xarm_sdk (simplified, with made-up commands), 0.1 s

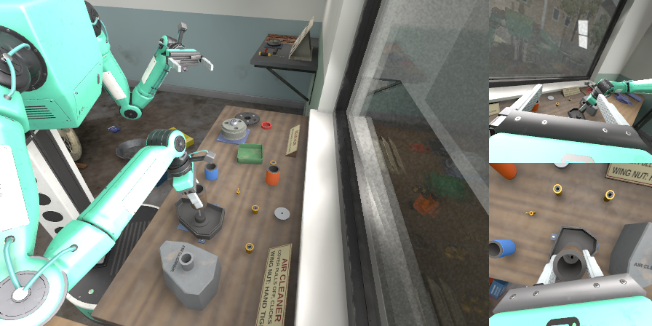R 431 -250 854, 28 -1 -96, 0 -100 1, 49. L 449 105 1118, 44 -90 -7, -89 -44 14, 110. Camera 478 -768 1414, 13 75 -64, 99 -15 2
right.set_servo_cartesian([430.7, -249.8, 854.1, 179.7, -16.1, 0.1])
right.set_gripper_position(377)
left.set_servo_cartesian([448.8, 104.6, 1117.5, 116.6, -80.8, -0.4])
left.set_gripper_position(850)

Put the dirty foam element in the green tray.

right.set_servo_cartesian([441.8, -233.3, 873.9, 179.7, -16.0, 2.8])
right.set_gripper_position(298)
left.set_servo_cartesian([448.7, 104.7, 1117.5, 116.6, -80.7, -0.3])
